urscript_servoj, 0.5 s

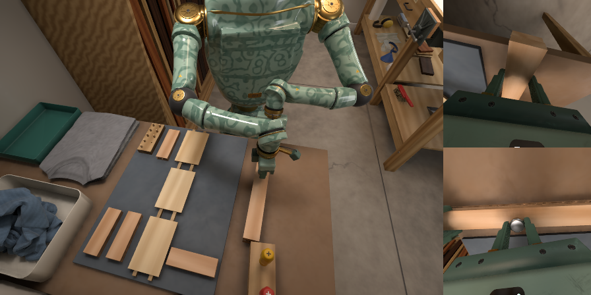R joints 77 12 -79 78 105 -112 -161, 515 -31 876, 0 0 -100, 99 -15 0, 30. L joints 64 22 -90 124 72 -113 116, 363 21 841, 34 -12 -93, 32 95 0, 50. Torso joints 313. Base. Camera 913 -185 1569, -60 2 -80, 8 100 -3
servoj([1.3491, 0.2049, -1.3807, 1.3586, 1.8393, -1.9591, -2.8101]) # right
rq_move(185) # right
servoj([1.1092, 0.3895, -1.5793, 2.1590, 1.2581, -1.9712, 2.0307]) # left
rq_move(140) # left
set_torso([0.313])
set_base([0.000, 0.000, 0.0000])

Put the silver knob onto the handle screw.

servoj([1.3857, 0.2091, -1.4434, 1.3529, 1.8512, -1.8931, -2.1250]) # right
rq_move(208) # right
servoj([1.1092, 0.3888, -1.5790, 2.1564, 1.2580, -1.9703, 2.0290]) # left
rq_move(163) # left
set_base([0.000, 0.000, 0.0002])
